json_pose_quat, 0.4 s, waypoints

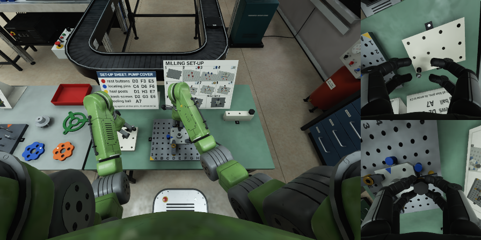R 501 5 91, 0 0 -100, 98 -20 0, 16, tips 19 -17 146, 18 16 146, -18 17 146, -18 -17 146. L 427 301 119, 0 0 -100, 34 94 0, 34, tips 19 25 131, 18 -25 130, -18 -26 131, -18 25 131. Base. Head 0 60. Camera 100 2 814, 50 0 -87, 0 -100 0
{"right": {"position": [0.501, 0.005, 0.091], "rotation": [0.000, 0.773, 0.634, -0.003], "gripper": 0.016, "thumb": [0.019, -0.017, 0.146], "index": [0.018, 0.016, 0.146], "middle": [-0.018, 0.017, 0.146], "ring": [-0.018, -0.017, 0.146]}, "left": {"position": [0.427, 0.301, 0.119], "rotation": [0.001, 0.172, 0.985, -0.001], "gripper": 0.034, "thumb": [0.019, 0.025, 0.131], "index": [0.018, -0.025, 0.130], "middle": [-0.018, -0.026, 0.131], "ring": [-0.018, 0.025, 0.131]}, "base": [0.000, 0.000, 0.000], "head": [-0.001, 1.046]}

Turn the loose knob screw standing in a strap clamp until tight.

{"right": {"position": [0.501, 0.004, 0.091], "rotation": [0.001, 0.516, 0.856, 0.000], "gripper": 0.025, "thumb": [0.018, -0.020, 0.147], "index": [0.018, 0.021, 0.147], "middle": [-0.018, 0.020, 0.147], "ring": [-0.018, -0.021, 0.147]}, "left": {"thumb": [0.018, 0.025, 0.131], "index": [0.018, -0.025, 0.131]}, "head": [-0.001, 1.045]}
